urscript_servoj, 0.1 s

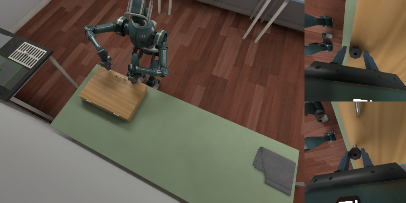R joints 108 37 -100 98 -76 89 -30, 467 -150 954, 0 0 -100, 100 0 0, 34. L joints 70 29 -57 97 76 -114 -32, 470 132 911, -1 -2 -100, 100 -3 -1, 53. Torso joints 309. Base. Camera 1111 656 2235, -36 -19 -91, -44 90 -1
servoj([1.8889, 0.6442, -1.7467, 1.7095, -1.3196, 1.5494, -0.5295]) # right
rq_move(176) # right
servoj([1.2299, 0.5064, -0.9943, 1.6968, 1.3221, -1.9839, -0.5501]) # left
rq_move(133) # left
set_torso([0.309])
set_base([0.000, 0.000, 0.0000])

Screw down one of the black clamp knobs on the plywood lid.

rq_move(190) # right
rq_move(149) # left
set_base([0.000, 0.000, 0.0001])
